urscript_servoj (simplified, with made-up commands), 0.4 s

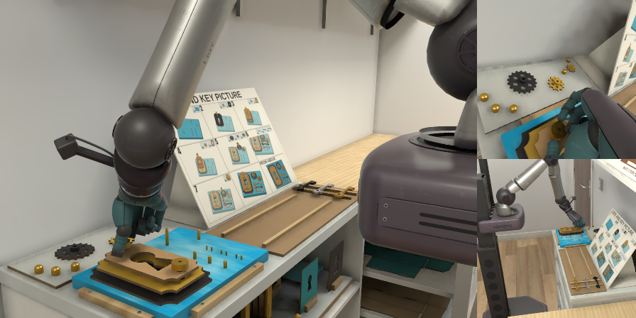R joints -5 55 25 109 79 -50 -15, 532 117 49, 18 14 -97, 60 -80 -1, 18, tips 17 24 107, 17 70 108, 6 43 74, -10 41 63, -22 40 57. Torso joints 791. Base. Camera 7 582 346, 53 -82 -22, -84 -55 0
servoj([-0.0794, 0.9526, 0.4387, 1.9018, 1.3824, -0.8797, -0.2587])
rq_move(208)
set_thumb([0.017, 0.024, 0.107])
set_index([0.017, 0.070, 0.108])
set_middle([0.006, 0.043, 0.074])
set_ring([-0.010, 0.041, 0.063])
set_little([-0.022, 0.040, 0.057])
set_torso([0.791])
set_base([0.000, 0.000, 0.0000])

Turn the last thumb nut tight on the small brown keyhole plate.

servoj([0.2171, 0.9205, 0.4464, 1.9981, 0.4074, -0.4162, -0.4392])
set_index([0.017, 0.069, 0.107])
set_ring([-0.010, 0.040, 0.066])
set_little([-0.022, 0.040, 0.059])
set_base([0.000, 0.000, 0.0002])
